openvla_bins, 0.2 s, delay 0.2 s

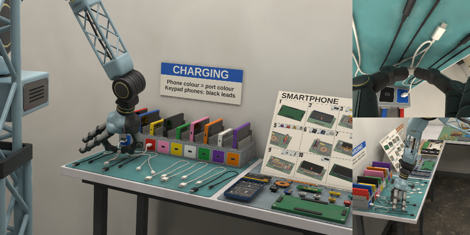R -200 118 1727, -18 80 58, -98 -13 -13, 8, tips 0 -17 157, 30 124 158, 0 15 161, -30 121 161. Camera 495, 5 -98 -20

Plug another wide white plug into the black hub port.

128 126 127 128 128 128 0 128 128 128 128 128 128 128 128 128 128 128 128
